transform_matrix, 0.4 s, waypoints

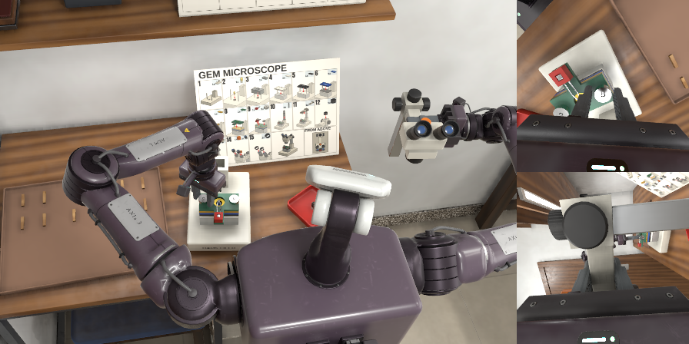R 483 -348 345, 15 99 0, 0 0 -100, 30. L 486 162 137, 0 0 -100, 67 75 0, 33. Base. Camera -357 224 1404, 58 -14 -81, -17 -98 4
right matrix: 0.988 0.000 0.151 0.483 -0.151 -0.004 0.988 -0.348 0.001 -1.000 -0.004 0.345; gripper: 0.030
left matrix: -0.746 0.666 0.003 0.486 0.666 0.746 -0.001 0.162 -0.003 0.001 -1.000 0.137; gripper: 0.033
base: 0.000 0.000 0.000

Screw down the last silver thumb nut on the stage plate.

right matrix: 0.988 -0.002 0.152 0.482 -0.152 -0.002 0.988 -0.347 -0.001 -1.000 -0.002 0.348; gripper: 0.000
left matrix: -0.974 -0.228 0.007 0.486 -0.228 0.974 -0.002 0.162 -0.006 -0.003 -1.000 0.137
